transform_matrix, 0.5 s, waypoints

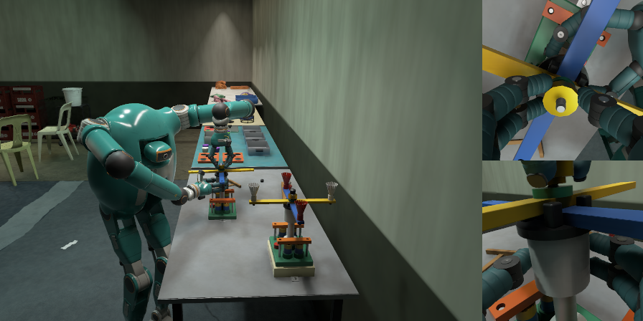R 391 137 945, 7 100 0, 100 -7 0, 42, tips 0 -32 145, 12 27 147, -12 27 146. L 390 141 1019, 1 -1 -100, -44 -90 0, 20, tips 0 19 145, 12 -17 146, -12 -19 147. Base. Camera 1394 -1024 1506, -58 76 -29, 79 61 1
right matrix: 0.000 0.997 0.074 0.391 -0.001 -0.074 0.997 0.137 1.000 0.000 0.001 0.945; gripper: 0.042; thumb: 0.000 -0.032 0.145; index: 0.012 0.027 0.147; middle: -0.012 0.027 0.146
left matrix: 0.899 -0.437 0.013 0.390 -0.437 -0.899 -0.007 0.141 0.014 0.001 -1.000 1.019; gripper: 0.020; thumb: 0.000 0.019 0.145; index: 0.012 -0.017 0.146; middle: -0.012 -0.019 0.147
base: 0.000 0.000 0.000

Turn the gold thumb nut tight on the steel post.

right matrix: -0.002 0.997 0.081 0.392 0.007 -0.081 0.997 0.135 1.000 0.003 -0.007 0.946; gripper: 0.028; thumb: 0.000 -0.017 0.141; index: 0.012 0.017 0.144; middle: -0.012 0.018 0.144
left matrix: 0.018 -1.000 0.010 0.389 -1.000 -0.018 -0.013 0.142 0.013 -0.010 -1.000 1.019; gripper: 0.006; thumb: 0.000 0.009 0.141; index: 0.012 -0.012 0.144; middle: -0.012 -0.009 0.143
